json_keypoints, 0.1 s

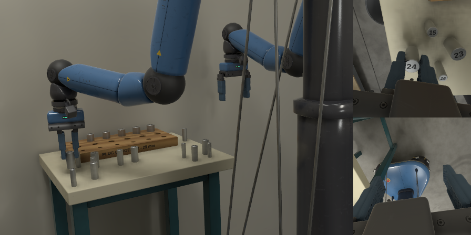R 526 -182 140, 0 0 -100, 0 -100 0, 94. L 411 444 57, 0 0 -100, -21 -98 0, 23. Base. Camera -715 649 358, 89 -42 -19, -44 -90 -5
{"right": {"points": [525.9, -182.0, 260.0, 525.8, -125.1, 139.9, 525.8, -239.1, 140.0]}, "left": {"points": [411.1, 443.9, 176.7, 406.5, 422.7, 56.7, 415.7, 464.9, 56.7]}, "base": [0.0, 0.0, 0.000]}

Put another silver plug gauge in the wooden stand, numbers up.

{"right": {"points": [525.6, -182.4, 260.1, 525.6, -125.4, 140.1, 525.6, -239.4, 140.1]}, "left": {"points": [418.2, 442.5, 211.4, 416.0, 432.5, 91.4, 420.3, 452.2, 91.4]}}
